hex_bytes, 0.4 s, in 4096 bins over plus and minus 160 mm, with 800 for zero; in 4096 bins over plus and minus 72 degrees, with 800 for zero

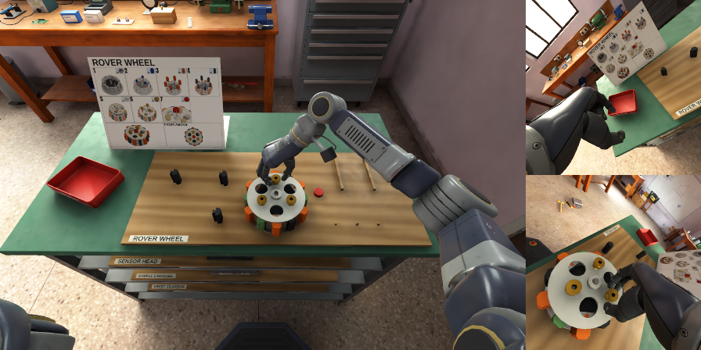R 39 542 409, 1 100 -1, -98 1 -19, 26, tips 14 26 124, 23 67 125, 6 67 125, -10 41 56, -22 41 51. L -498 335 249, 0 100 0, 0 0 -100, 25, tips 15 -19 125, 15 -75 126, 6 -44 75, -10 -40 66, -21 -39 59. Base. Head 0 52. Camera 638, 0 79 61, 100 0 0

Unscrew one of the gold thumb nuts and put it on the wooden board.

80580F8018007FBCB9B7D8008008008008008008018138008037F681B7FB7F380E7FC803801800800800BC8800800800800800800800800800800800800800800800800800800800800
